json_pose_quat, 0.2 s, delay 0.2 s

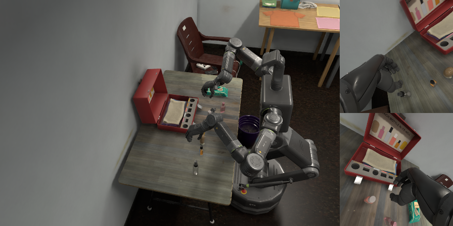R 443 -92 955, 0 0 -100, 95 -31 1, 29, tips 15 25 124, 21 68 125, 4 69 125, -13 69 122, -27 71 109. L 463 320 974, 1 0 -100, -100 1 -1, 29, tips 15 -25 124, 21 -69 125, 4 -69 125, -13 -69 122, -28 -71 109. Base. Camera 309 1385 2257, 19 -68 -71, -97 -23 -4
{"right": {"position": [0.443, -0.092, 0.955], "rotation": [0.002, 0.808, 0.589, 0.001], "gripper": 0.029, "thumb": [0.015, 0.025, 0.124], "index": [0.021, 0.068, 0.125], "middle": [0.004, 0.069, 0.125], "ring": [-0.013, 0.069, 0.122], "little": [-0.027, 0.071, 0.109]}, "left": {"position": [0.463, 0.320, 0.974], "rotation": [0.001, -0.705, 0.710, -0.003], "gripper": 0.029, "thumb": [0.015, -0.025, 0.124], "index": [0.021, -0.069, 0.125], "middle": [0.004, -0.069, 0.125], "ring": [-0.013, -0.069, 0.122], "little": [-0.028, -0.071, 0.109]}, "base": [0.000, 0.000, 0.000]}

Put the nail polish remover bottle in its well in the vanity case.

{"right": {"position": [0.444, -0.093, 0.954], "rotation": [0.001, 0.809, 0.588, 0.001], "thumb": [0.015, 0.024, 0.124], "little": [-0.028, 0.071, 0.109]}, "left": {"position": [0.464, 0.319, 0.974], "rotation": [0.001, -0.704, 0.710, -0.002], "thumb": [0.015, -0.024, 0.124], "index": [0.021, -0.068, 0.125]}, "base": [-0.029, 0.033, -0.001]}
